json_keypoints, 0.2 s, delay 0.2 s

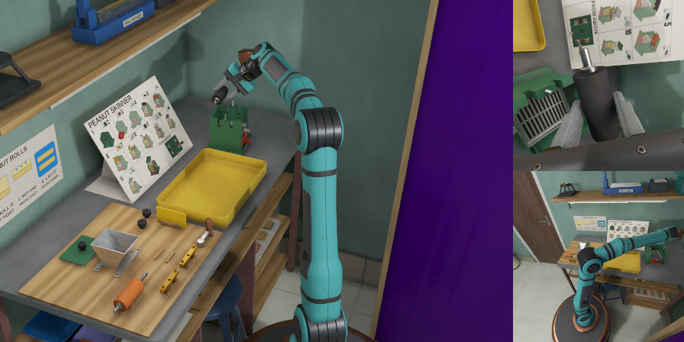R 766 361 228, 11 71 -70, 12 69 72, 39. Base. Camera -1182 163 1146, 84 3 -54, 5 -100 2
{"arm": {"points": [752.9, 276.4, 311.9, 762.1, 340.9, 206.9, 769.1, 381.6, 249.2]}, "base": [0.0, 0.0, 0.000]}

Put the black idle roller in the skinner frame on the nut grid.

{"arm": {"points": [791.2, 264.8, 244.7, 802.3, 338.1, 147.1, 807.4, 370.1, 184.3]}, "base": [0.1, -0.1, 0.000]}
